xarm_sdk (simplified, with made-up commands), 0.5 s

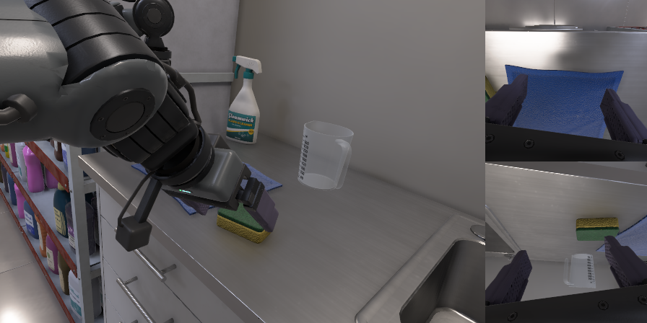R 514 -381 1032, 67 18 -72, -42 89 -17, 94. L 513 -67 1052, 0 0 -100, 0 100 0, 94. Base. Camera 290 -687 1255, 55 75 -37, 82 -56 11
right.set_servo_cartesian([514.0, -380.5, 1031.6, -166.7, 42.3, -146.0])
right.set_gripper_position(850)
left.set_servo_cartesian([512.8, -66.6, 1051.8, 180.0, 0.0, -180.0])
left.set_gripper_position(850)
base.move(0.0, 0.0, 0.0)

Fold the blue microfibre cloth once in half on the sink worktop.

right.set_servo_cartesian([548.4, -322.9, 989.0, -152.9, 36.8, -131.2])
left.set_servo_cartesian([512.8, -66.4, 1052.0, 180.0, 0.0, -180.0])
base.move(-0.1, 0.2, 0.0)
